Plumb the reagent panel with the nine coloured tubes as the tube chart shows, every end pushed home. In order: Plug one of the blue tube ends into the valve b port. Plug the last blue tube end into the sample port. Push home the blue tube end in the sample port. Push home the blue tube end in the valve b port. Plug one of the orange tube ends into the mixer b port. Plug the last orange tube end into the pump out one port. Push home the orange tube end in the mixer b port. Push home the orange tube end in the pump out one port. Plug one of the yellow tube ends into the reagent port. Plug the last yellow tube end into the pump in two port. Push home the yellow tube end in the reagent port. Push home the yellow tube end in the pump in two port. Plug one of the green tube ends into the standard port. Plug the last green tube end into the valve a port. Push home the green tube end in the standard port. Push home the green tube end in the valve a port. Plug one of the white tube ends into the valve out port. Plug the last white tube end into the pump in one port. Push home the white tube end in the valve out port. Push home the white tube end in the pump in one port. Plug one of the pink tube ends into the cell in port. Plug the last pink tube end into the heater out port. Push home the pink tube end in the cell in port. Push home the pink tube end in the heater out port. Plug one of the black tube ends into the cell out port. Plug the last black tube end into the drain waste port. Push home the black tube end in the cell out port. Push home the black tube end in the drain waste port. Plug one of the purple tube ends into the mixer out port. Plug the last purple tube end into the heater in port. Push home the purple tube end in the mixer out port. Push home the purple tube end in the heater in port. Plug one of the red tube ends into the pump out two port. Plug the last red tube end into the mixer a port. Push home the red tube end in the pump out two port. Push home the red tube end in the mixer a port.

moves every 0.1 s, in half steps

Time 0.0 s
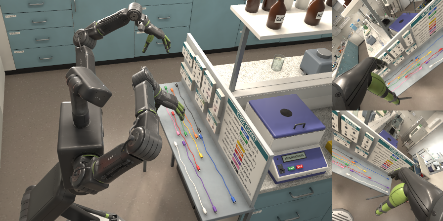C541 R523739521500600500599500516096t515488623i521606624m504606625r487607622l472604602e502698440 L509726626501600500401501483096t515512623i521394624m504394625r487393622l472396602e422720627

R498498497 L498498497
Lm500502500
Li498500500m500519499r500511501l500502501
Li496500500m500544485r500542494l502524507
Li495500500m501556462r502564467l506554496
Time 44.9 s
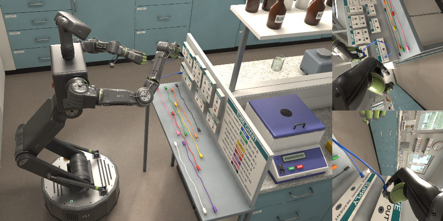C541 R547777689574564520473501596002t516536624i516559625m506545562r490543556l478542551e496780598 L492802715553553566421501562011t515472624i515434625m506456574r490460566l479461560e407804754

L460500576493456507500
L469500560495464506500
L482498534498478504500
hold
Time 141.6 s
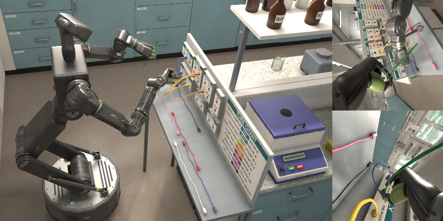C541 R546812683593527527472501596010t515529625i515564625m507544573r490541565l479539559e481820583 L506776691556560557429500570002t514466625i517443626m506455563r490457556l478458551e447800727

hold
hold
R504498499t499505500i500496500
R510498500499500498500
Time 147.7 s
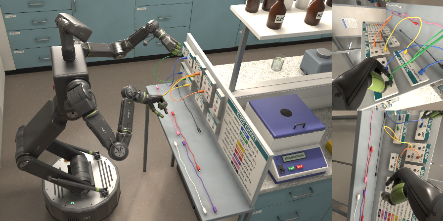C541 R524804595565559453559500581011t515528625i516565625m506544574r490540566l478539560e469820542 L545776702573563526466500594002t514466625i517443626m506455563r490457556l478458551e451793726

hold
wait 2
R497498502 L497496502
hold
R497496502
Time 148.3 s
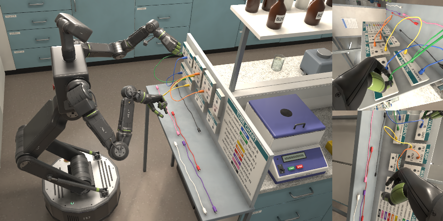C541 R524804596565559453559500581011t515528625i516565625m506544574r490540566l478539560e469820542 L545776702573563526466500594002t514466625i517443626m506455563r490457556l478458551e451793727

hold
hold
L498498501502502499500
L498500504502504496500
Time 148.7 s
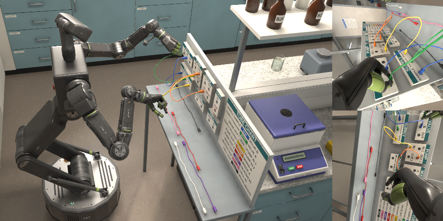C541 R524804596565559453558500581011t515528625i516565625m506544574r490540566l478539560e469820543 L545776702573563526467500594002t514466625i517443626m506455563r490457556l478458551e451793727

L501500504502502496500
L503498505
L507496503
L507498503500502500500
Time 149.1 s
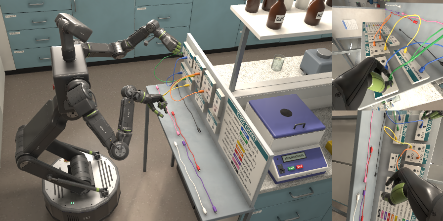C541 R523804596565559453558500581011t515528625i516565625m506544574r490540566l478539560e469820543 L546776703574562526468499595002t515466625i517443626m506455563r490457556l478458551e451793727

L506498501500504500500
L507498503500504500500
hold
hold
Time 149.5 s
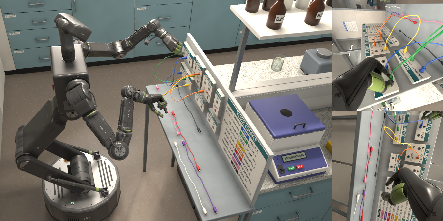C541 R523803596565559453558500581011t515528625i516565625m506544574r490540566l478539560e469820543 L546776703575562524470499595002t516466625i517443626m506455563r490457556l478458551e451792726

hold
L506500505500504500500t500476491i504524489m500501501r499501501
L508500509499506498500t502465484i506534481l500500501
L511502509501506497500t502463482i507536479
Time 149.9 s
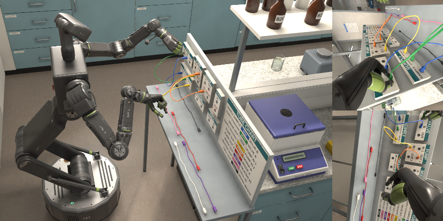C541 R523803596565559453558500581011t515528625i516565625m506544574r490540566l478539560e469820543 L547776704576562522472500596001t516466625i516444626m506455563r490458556l478458551e451792726

L511504509502504499500r500499500
L514502510i507536479m500499499r500499499l501500499
L517504510500502500500
hold
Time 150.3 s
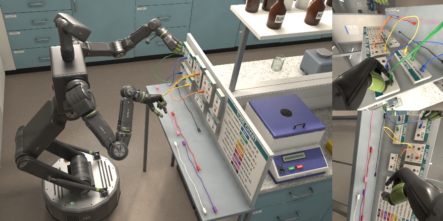C541 R523803596565559453558500581011t515528625i516565625m506544574r490540566l478539560e469820543 L547775704576562520475499597001t517465624i517444626m506455563r490457556l478458551e452791726

Lt503464482
hold
hold
L508502504t500481493i503520492
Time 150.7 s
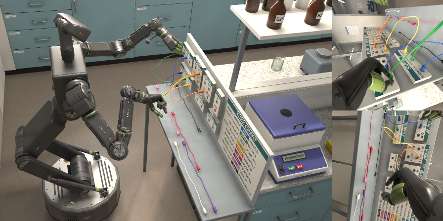C541 R523803596565559453558500581011t515528625i516565625m506544574r490540566l478539560e469820543 L547775704576562520476499597001t518465624i517444626m506455563r490457556l478459551e452791726

L501498502500500500500t499500500i500501500
L501498502t500502500i500498500
L497498499501500497500t500504500i500496500
L491502497504498485500t499506500i499493499m500500502r500501502l500501501
